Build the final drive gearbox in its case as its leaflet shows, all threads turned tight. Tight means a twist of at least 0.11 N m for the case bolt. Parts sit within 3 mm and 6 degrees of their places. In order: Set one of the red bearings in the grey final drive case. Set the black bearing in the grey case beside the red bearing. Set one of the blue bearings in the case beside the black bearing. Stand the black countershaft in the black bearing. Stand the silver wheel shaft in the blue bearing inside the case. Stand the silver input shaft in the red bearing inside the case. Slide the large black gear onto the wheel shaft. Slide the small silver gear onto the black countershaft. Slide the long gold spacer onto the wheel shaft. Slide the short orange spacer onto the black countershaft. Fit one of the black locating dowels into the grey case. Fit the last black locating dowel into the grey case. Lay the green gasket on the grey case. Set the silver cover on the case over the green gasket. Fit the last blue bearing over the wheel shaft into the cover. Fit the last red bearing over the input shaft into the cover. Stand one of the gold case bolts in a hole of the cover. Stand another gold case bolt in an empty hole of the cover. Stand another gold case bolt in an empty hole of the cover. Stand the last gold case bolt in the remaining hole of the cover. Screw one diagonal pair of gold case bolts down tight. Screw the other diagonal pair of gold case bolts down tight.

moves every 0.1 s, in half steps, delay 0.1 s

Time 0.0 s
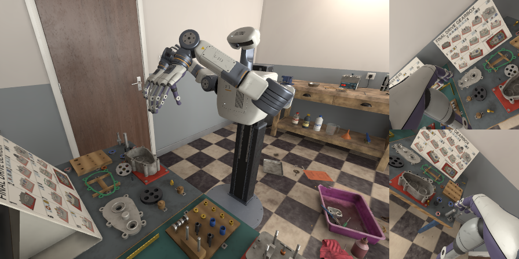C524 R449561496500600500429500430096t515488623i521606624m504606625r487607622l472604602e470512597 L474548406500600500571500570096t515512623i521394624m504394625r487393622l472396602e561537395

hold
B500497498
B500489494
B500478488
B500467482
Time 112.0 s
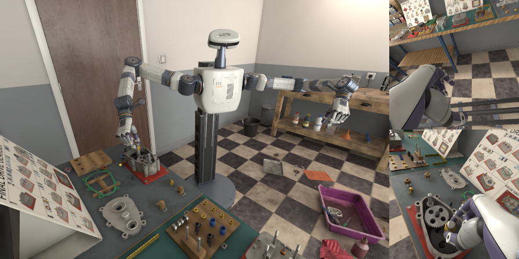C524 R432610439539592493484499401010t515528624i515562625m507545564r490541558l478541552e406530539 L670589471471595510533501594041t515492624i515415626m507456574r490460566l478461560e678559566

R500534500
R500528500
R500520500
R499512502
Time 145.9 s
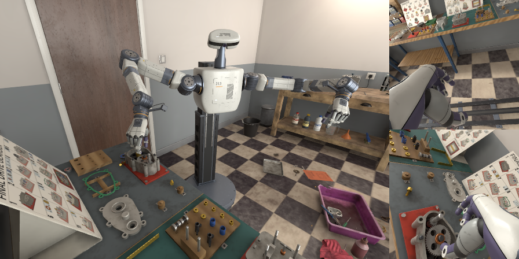C524 R442605424500600496488496401040t516506621i516579611m506544574r490540566l479539560e410520517 L669589471471595510533501594041t515492624i515415626m507456574r490460566l478461560e678559566

R450510453502568501500t501511487i501491498
R450512456503568499500t501512494i500495500
R450516456501568498500t501510498i500496500
R450522456501568498500t500500499i501497499
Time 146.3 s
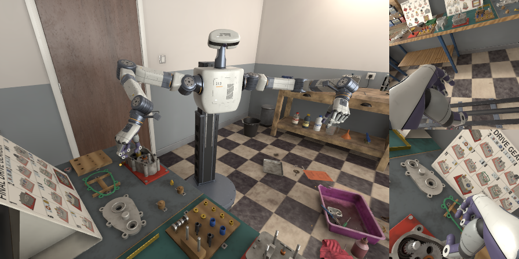C524 R431607414499600498442498418021t517521607i517570608m506544574r490540566l479539560e408531507 L670589471471595510533501594041t515492624i515415626m507456574r490460566l478461560e678559566

R453526458503566499500t500502498i501492497m501499498r500501498l500500498
R456534462503566499500t500499500i500499500m500500501r500501500l500499500
R460542466500566500500t500501500m500500501r500500501l500500501
R471548475500564500500t500501500i500500501r500500501l500500501
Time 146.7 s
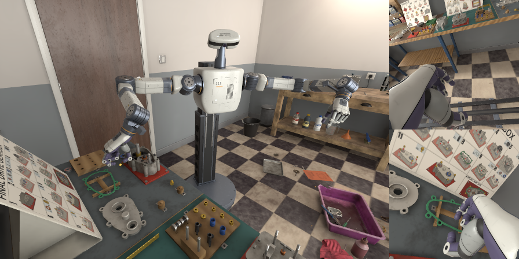C524 R421613406500600499411499454016t517523606i518565607m506544573r490541565l479539559e409549494 L670589471471595510533501594041t515492624i515415626m507456574r490460566l478461560e678559566

R480550484501556498500t501507498i501494498m500500498r500500498l500501498
R490546490500542500500t500502500i500499500m501500500r499500500l500500499
R496540495500530500500t500501501i499503501m500500501r500500501l501500500
R500522500
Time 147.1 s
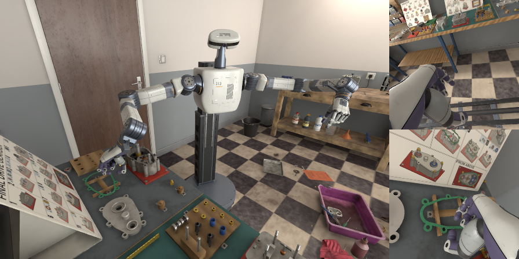C524 R418623402500600499401500489012t517527605i518564607m507544573r490540565l478539559e414566485 L670589471471595510533501594041t515492624i515415626m507456574r490460566l478461560e678559566

R500508500500504500500
hold
R502500501
hold
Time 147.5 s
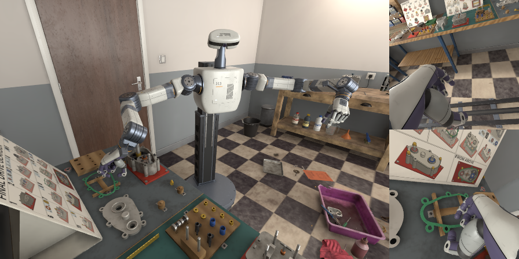C524 R418624402500600499400500493014t517526606i517568608m506544574r490540566l479539559e416569483 L670589471471595509533501594041t515492624i515415626m507456574r490460566l478461560e678559566

R503504499
R506508499
R504518501
R502526501
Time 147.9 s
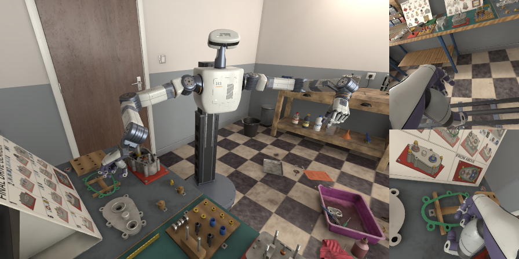C524 R419626402500600499400500493014t517526606i517568608m506544574r490540566l479539559e416570483 L670589471471595510533501594041t515492624i515415626m507456574r490460566l478461560e678559566

R500528500
R500524500
R500518500
R500514500
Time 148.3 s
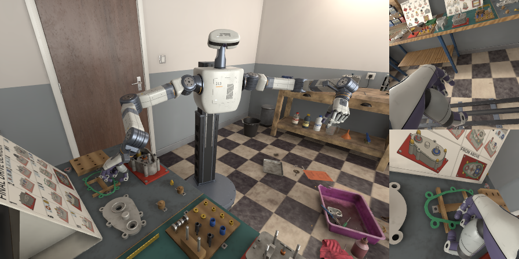C524 R419631402500600499400500493014t517526606i517568608m506544574r490540566l479539559e417571483 L670589471471595510533501594041t515492624i515415626m507456574r490460566l478461560e678559566

hold
hold
hold
Rt501505500i501495500
R500502500
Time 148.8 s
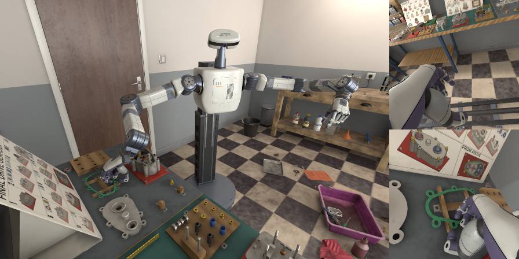C524 R419632402500600499400500493013t517527606i517567608m506544574r490540566l479539559e417572483 L670589471471595509533501594041t515492624i515415626m507456574r490460566l478461560e678559566

Ri501495500
Ri500495500
Ri500495500
Rt500502501i500495500
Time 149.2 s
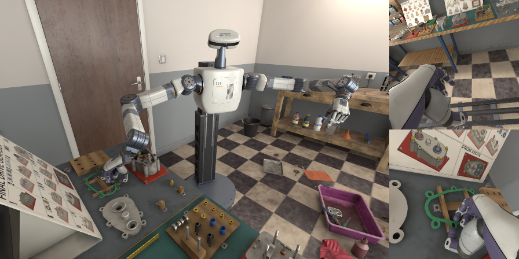C524 R419632402500600499400500493006t517531606i518560608m506544574r490540566l479539559e417572483 L670589471471595509533501594041t515492624i515415626m507456574r490460566l478461560e678559566

Rt500500501i500499499
Rt500501499i500497498m500500499r500500499
R500500500t501503498i501496497m500500497r500500497l500500497
R500484500i501495498
R502462501t500503499m500500497r500500497
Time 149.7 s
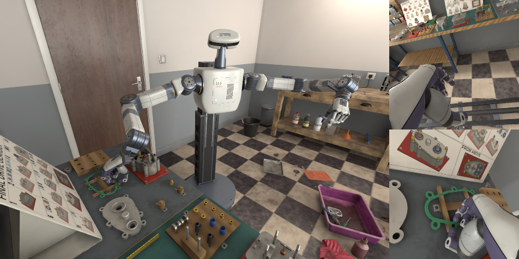C524 R419632403500600499400500493005t518532606i518559608m506544572r490540564l479539558e417572483 L670589471471595510533501594041t515492624i515415626m507456574r490460566l478461560e678559566

R512438511501500503500m500500497r500500497l500500498
R526422523m500500497l500500498
R543420537501500503500m500500497r500500497l500501498
R554422545501500503500
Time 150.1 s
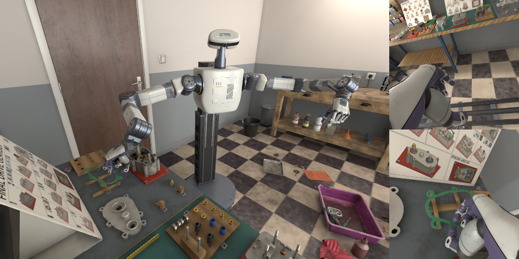C524 R424616407499600499400498493004t518532606i518560608m506544568r491540561l479540555e414566484 L670589471471595510533501594041t515492624i515415626m507456574r490460566l478461560e678559566

R552442545501500503500m500500497r499501497l500501498
R544458538
R540468534502500501500e497482501
R536472529m500501499r500501499l500501499e498474496
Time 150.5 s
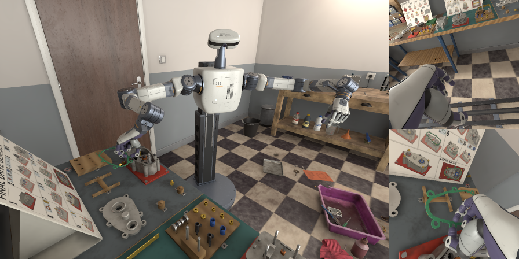C524 R432607415497600499400497493004t518532606i518560608m506544566r490541558l478541553e413563486 L670589471471595510533501594041t515492624i515415626m507456574r490460566l478461560e678559566

R527482521502500501500e498474496
R520488516e498478496
R515492513e499480497
R514494512500500500500
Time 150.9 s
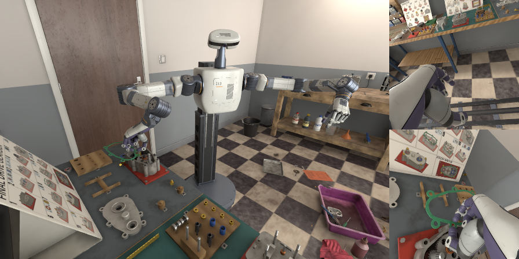C524 R438603419496600500400496493005t518532606i518560608m506545565r490542558l478542552e413558485 L670589471471595509533501594041t515492624i515415626m507456574r490460566l478461560e678559566

R515494513
R517494514
R515492513
R515490513
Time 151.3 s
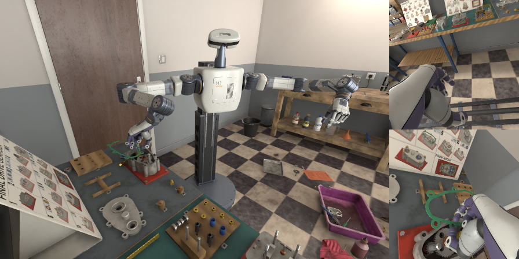C524 R441602422496600499400496493005t518532606i518560608m506545565r490542558l478542552e413556485 L670589471471595510533501594041t515492624i515415626m507456574r490460566l478461560e678559566

R515492513502500501500
R515492513
R533502530
R554514549501500503500
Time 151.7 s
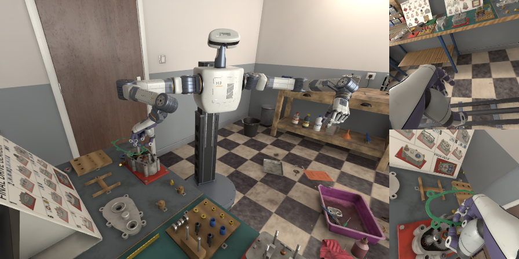C524 R444601425495600500400495493005t518532606i518560608m506545565r490542558l478542552e413551485 L670589471471595510533501594041t515492624i515415626m507456574r490460566l478461560e678559566

R553536546e517466478
R535554531501502503500e516482477
R514560515e509508484
R505550506502500501500e506516487
